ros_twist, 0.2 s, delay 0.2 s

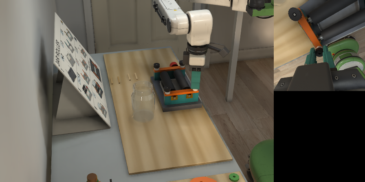R 605 160 98, 0 0 -100, -22 -97 0, 22. Base. Camera 884 1283 796, -6 -84 -54, -100 8 -3

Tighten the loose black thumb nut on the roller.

twist: {linear: {x: -0.001, y: 0.003, z: 0.000}, angular: {x: 0.00, y: 0.00, z: -2.05}}
gripper: {position: 0.014}
cmd_vel: {linear: {x: 0.000, y: 0.000}, angular: {z: 0.00}}
